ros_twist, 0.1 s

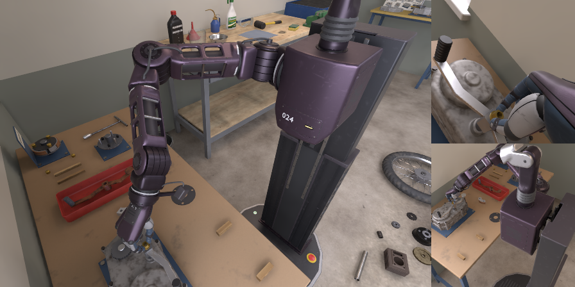R 570 -90 968, -2 5 -100, 97 25 0, 2, tips 12 28 104, 13 49 105, 6 37 56, -8 34 51, -17 33 45. Base. Camera 614 199 1490, -52 -54 -66, -72 70 -1

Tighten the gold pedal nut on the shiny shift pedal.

twist: {linear: {x: -0.004, y: 0.005, z: -0.009}, angular: {x: 0.00, y: 0.00, z: -1.81}}
gripper: {position: 0.000}
thumb: {thumb_x: 0.000, thumb_y: 0.000, thumb_z: 0.000}
index: {index_x: 0.000, index_y: 0.000, index_z: 0.000}
middle: {middle_x: 0.001, middle_y: 0.001, middle_z: -0.014}
ring: {ring_x: 0.001, ring_y: -0.001, ring_z: -0.012}
little: {little_x: -0.002, little_y: 0.001, little_z: -0.017}
cmd_vel: {linear: {x: 0.000, y: 0.000}, angular: {z: 0.00}}
